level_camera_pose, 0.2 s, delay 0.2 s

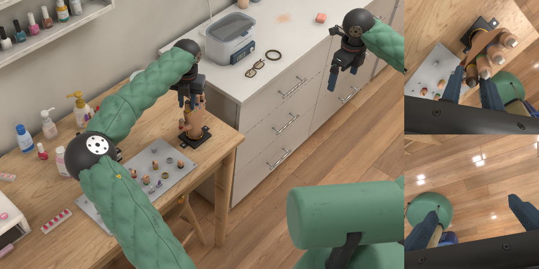R 457 1046 1207, 0 100 0, 73 0 68, 110. L -39 1133 1176, 0 100 0, 97 0 -23, 27. Base. Camera 1313, 1 74 68, 100 -1 0
R614762552500600500573500568110 L490783544500600500597500477027 B500500500

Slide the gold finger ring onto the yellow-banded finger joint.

L489774540500600500597500474040
